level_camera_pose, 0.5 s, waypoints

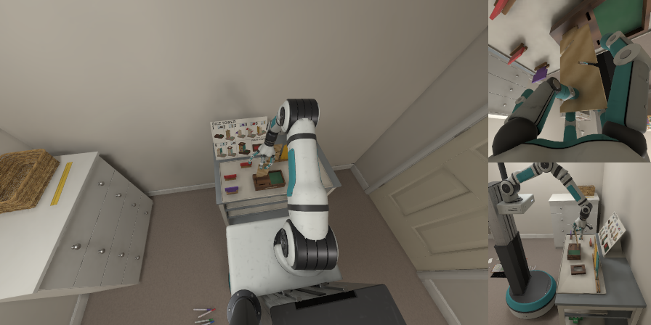R 117 853 584, -19 92 -34, 23 -30 -93, 29, tips 0 12 130, 76 -25 146, 14 23 149, -14 24 149, -76 -25 147. Base. Camera 1050, 0 82 58, 100 0 0
R529713396481592466523470407029t500500500i500500500m500500500r500500500l500500500 B500500500

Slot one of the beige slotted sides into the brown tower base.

R528714401483589457522461411013t500505495m497491497r502490497
